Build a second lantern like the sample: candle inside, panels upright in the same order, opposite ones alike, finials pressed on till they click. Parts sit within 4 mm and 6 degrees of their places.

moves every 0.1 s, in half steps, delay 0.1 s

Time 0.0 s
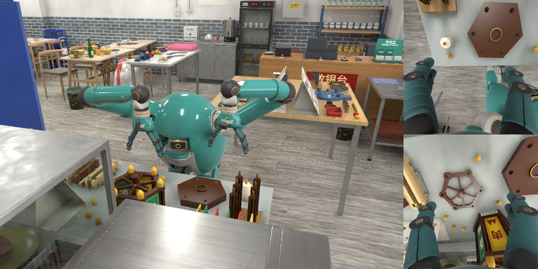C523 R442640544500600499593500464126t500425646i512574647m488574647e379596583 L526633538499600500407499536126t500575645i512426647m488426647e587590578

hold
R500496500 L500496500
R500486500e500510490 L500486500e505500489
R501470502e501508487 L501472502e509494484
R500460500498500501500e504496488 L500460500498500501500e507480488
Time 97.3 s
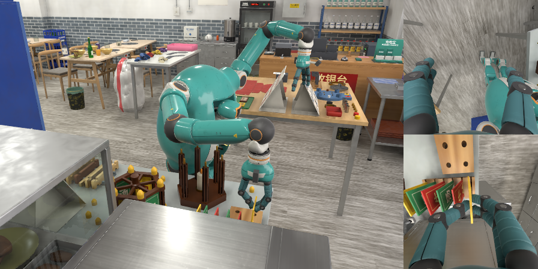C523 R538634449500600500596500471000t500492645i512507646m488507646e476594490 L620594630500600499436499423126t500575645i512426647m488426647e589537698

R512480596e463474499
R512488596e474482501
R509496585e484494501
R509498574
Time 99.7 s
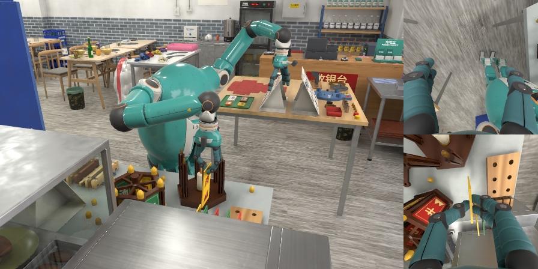C523 R504630489500600500593500463000t500492645i512507646m488507646e433591504 L594594633500600499431499428126t500575645i512426647m488426647e568536703

hold
hold
R500482500500494500500e500484500
R498462501500486500500e501464502
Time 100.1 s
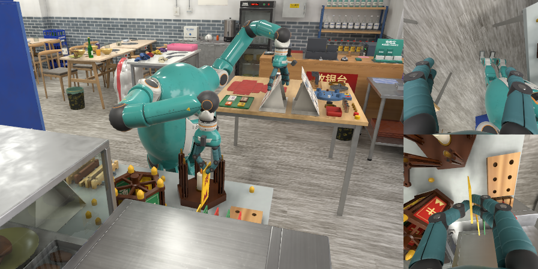C523 R504630489500600500593500464000t500492645i512507646m488507646e433590504 L593594633500600499431499428126t500575645i512426647m488426647e568536703

R499442503502478499500e501450504
R500430507502472499500e503450505
R501424512502466499500e504450507
R500424517502464499500e503446508
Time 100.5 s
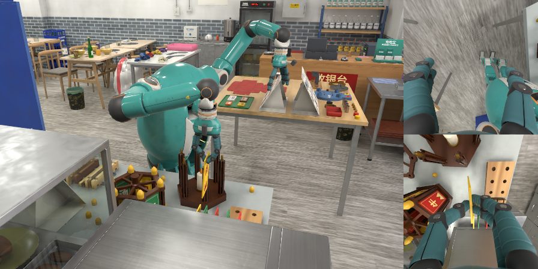C523 R503617490501600501598500481000t500492645i512507646m488507646e433579505 L593594633500600499431499428126t500575645i512426647m488426647e568536703

R500428524499464498500e500444510
R499442530500462500500e500454510
R499446534502462499500e498460511
R498456540502462499500e498464511
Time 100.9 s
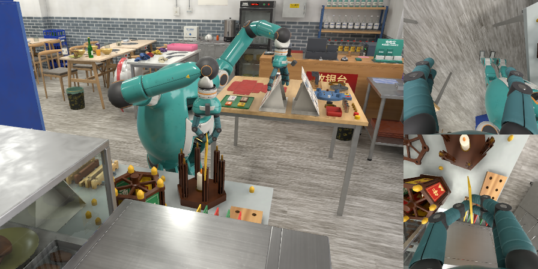C523 R503602496501600501600499510000t500492645i512507646m488507646e433568507 L593594633500600499431499428126t500575645i512426647m488426647e568536703

R498464547502464499500e494474509
R499470556502464499500e496478508
R499476566502462499500e496478508
R499478573502462499500e498478508
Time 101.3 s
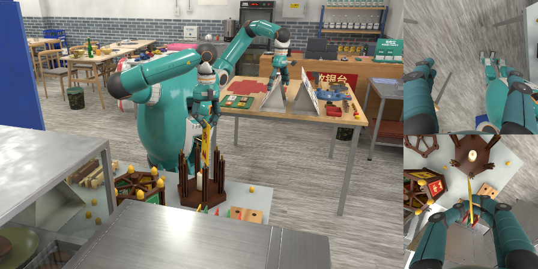C523 R503595507502600502593498537000t500492645i512507646m488507646e432562509 L593594633500600499431499428126t500575645i512426647m488426647e568536703

R499484578502464499500
R502488578502464499500
R502496578503462501500
R503500580502462499500
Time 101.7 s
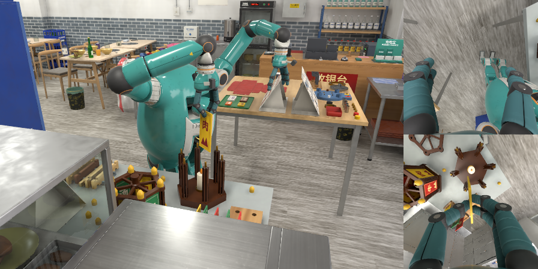C523 R503592524502600503579497562000t500492645i512507646m488507646e434560510 L593594633500600499431499428126t500575645i512426647m488426647e567536703

R504506582502464499500
R504514582502464499500
R505524572502462499500e524496500
R505532557503464498500e521504498
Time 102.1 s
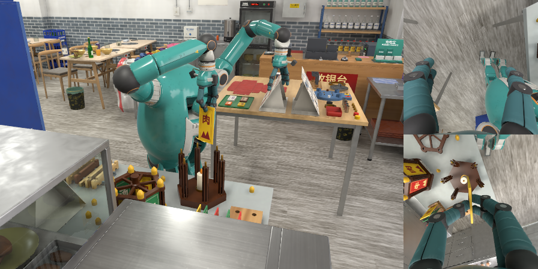C523 R505594542501600503558496581000t500492645i512507646m488507646e440559510 L593594633500600499431499428126t500575645i512426647m488426647e568536703

R501538538503466501500
R500538522502470499500
R501534512502478499500
R501526504502488499500
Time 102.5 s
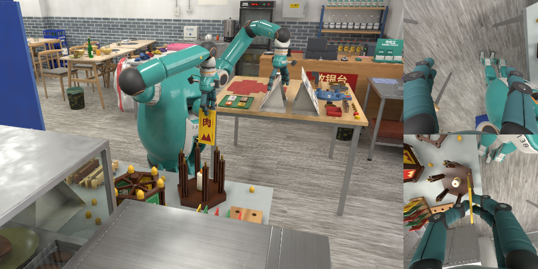C523 R505602549501600505537495593000t500492645i512507646m488507646e443563509 L593594633500600499431499428126t500575645i512426647m488426647e568536703

R500514500
hold
R500500500500500500500
R500500500
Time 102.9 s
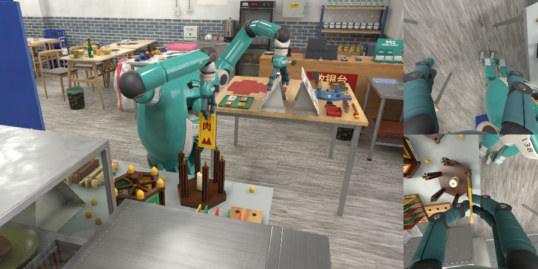C523 R505605549501600505534495594000t500492645i512507646m488507646e442564508 L593594633500600499431499428126t500575645i512426647m488426647e568536703

hold
R500500500
R499500503501500497500
hold
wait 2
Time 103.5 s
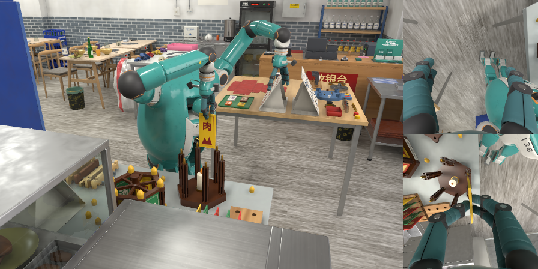C523 R505605550502600505534494594000t500492645i512507646m488507646e442564508 L593594633500600499431499428126t500575645i512426647m488426647e568536703

R501500502
R501504502
R501508502
R501512502
R500512500
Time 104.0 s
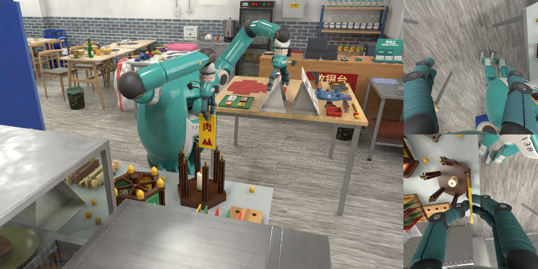C523 R505606550502600505534494594000t500492645i512507646m488507646e442565508 L593594633500600499431499428126t500575645i512426647m488426647e568536703

R500512500
R502510499
R502510499
R500512500
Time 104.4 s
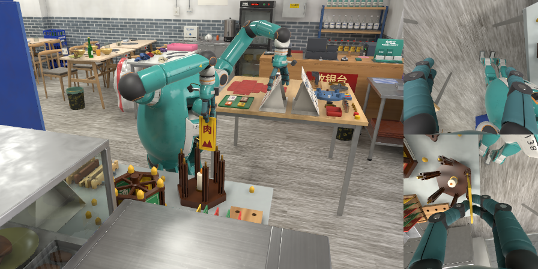C523 R506609550502600505534494594000t500492645i512507646m488507646e442566508 L593594633500600499431499428126t500575645i512426647m488426647e568536703

R498512501
R500510500
hold
R500502500
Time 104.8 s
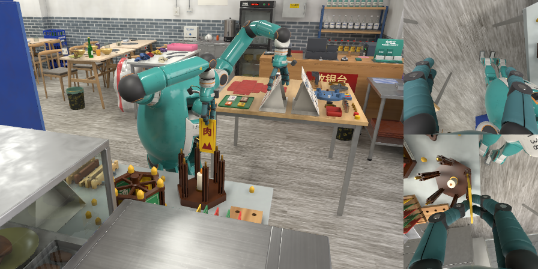C523 R506611550502600505534494594000t500492645i512507646m488507646e442567507 L593594633500600499431499428126t500575645i512426647m488426647e568536703

hold
hold
R500514500
R500532500
R500544500
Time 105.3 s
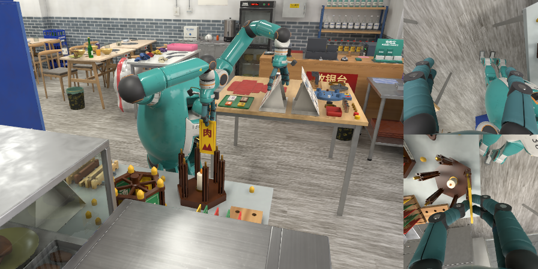C523 R505614550502600505534494594000t500492645i512507646m488507646e442568507 L593594633500600499431499428126t500575645i512426647m488426647e568536703

R500550500
R500552500e497518495
R500552500e497516495
R500552500
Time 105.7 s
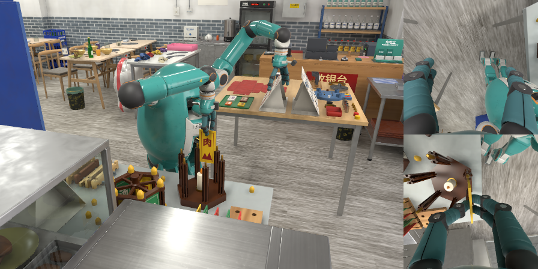C523 R506625550502600505534494594000t500492645i512507646m488507646e442573506 L593594633500600499431499428126t500575645i512426647m488426647e568536703

R500552500
R500550500
R500552500
R500546500
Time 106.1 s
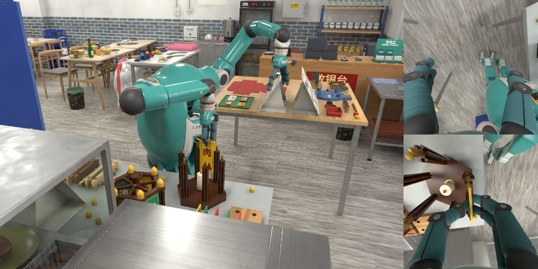C523 R506637550502600506534494594000t500492645i512507646m488507646e442579505 L593594633500600499431499428126t500575645i512426647m488426647e568536703

R500540500
R500528500
R500518500
R500512500
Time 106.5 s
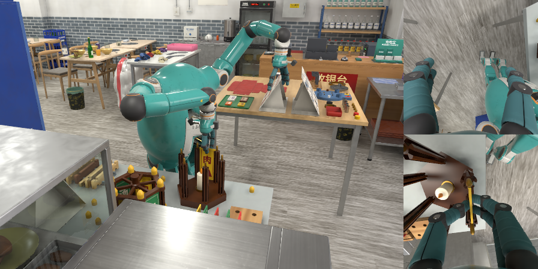C523 R506643550502600506534494594000t500492645i512507646m488507646e443582504 L593594633500600499431499428126t500575645i512426647m488426647e568536703

R500510500
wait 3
Rt500516492i500486494m500486494
Rt500499500i500499500m500499500
Rt500498500i500501500m500501500
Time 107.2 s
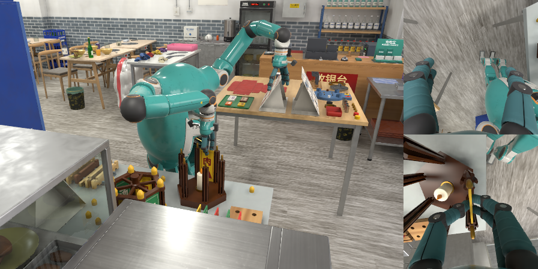C523 R506645550502600505534494594000t500492645i512507647m488507647e443583504 L593594633500600499431499428126t500575645i512426647m488426647e568536703

Rt500498500i500503500m500503500
Rt500498499i500504499m500504499
Rt500494500i500507500m500507500
Rt500494500i500506500m500506500
